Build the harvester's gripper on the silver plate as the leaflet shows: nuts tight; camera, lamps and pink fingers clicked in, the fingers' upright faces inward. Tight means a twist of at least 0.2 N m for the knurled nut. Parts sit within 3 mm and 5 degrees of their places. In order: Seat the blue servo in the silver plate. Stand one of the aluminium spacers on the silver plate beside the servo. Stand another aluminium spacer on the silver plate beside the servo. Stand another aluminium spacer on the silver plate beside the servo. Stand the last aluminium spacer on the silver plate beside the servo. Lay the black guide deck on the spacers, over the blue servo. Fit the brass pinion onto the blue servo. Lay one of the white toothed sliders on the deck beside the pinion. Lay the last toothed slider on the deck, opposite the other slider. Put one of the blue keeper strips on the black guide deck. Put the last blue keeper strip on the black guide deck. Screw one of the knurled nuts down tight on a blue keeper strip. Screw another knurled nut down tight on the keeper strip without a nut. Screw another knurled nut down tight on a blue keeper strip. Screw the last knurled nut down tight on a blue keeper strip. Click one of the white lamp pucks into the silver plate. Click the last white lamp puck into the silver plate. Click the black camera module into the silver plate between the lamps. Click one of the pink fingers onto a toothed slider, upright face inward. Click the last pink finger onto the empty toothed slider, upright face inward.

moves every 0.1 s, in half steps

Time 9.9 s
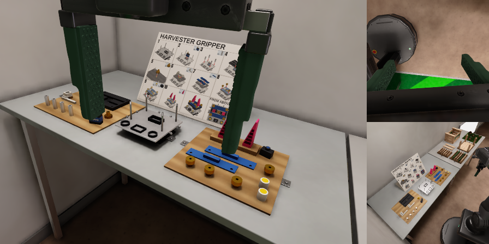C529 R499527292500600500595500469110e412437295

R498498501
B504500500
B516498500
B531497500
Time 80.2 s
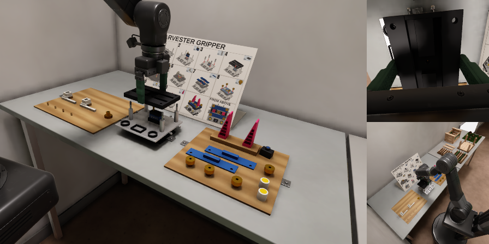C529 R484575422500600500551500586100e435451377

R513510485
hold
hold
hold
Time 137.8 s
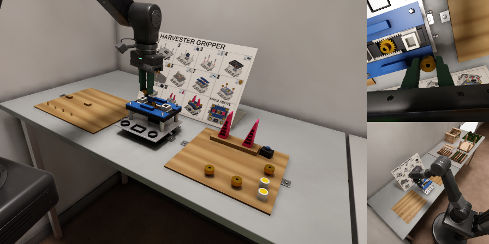C529 R476576437500600500426500568025e432455386

R498500499500546500500
R498500499500592500500
R498500499500610500500
R498500499500612500500
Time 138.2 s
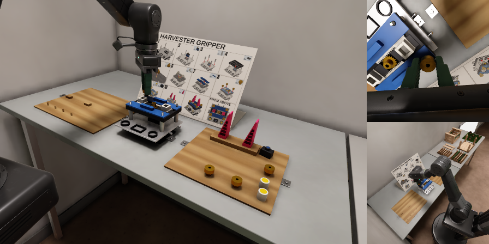C529 R476576437500600500471500596025e432455386

R498500499500612500500
R499500498500612500500
R499500498500612500500
R499500498500612500500
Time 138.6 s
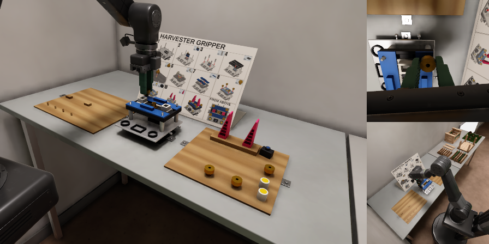C529 R476576437500600500551500586025e432455386

R498500499500612500500
R498500499500612500500
R499500498500612500500
R499500498500612500500
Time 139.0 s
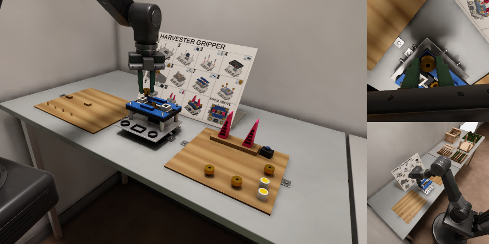C529 R476576437500600500598500520025e432455386

R499500498500610500500
R499500498500610500500
R498500499500612500500
R498500499500612500500
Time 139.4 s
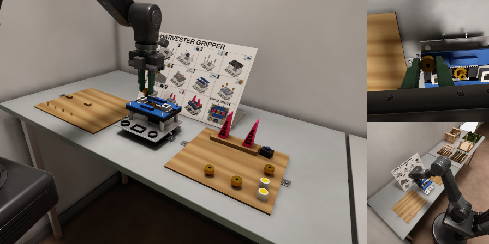C529 R476576437500600500581500441025e432455386

R498500499500612500500
R498500499500612500500
R498500499500612500500
R498500499500612500500
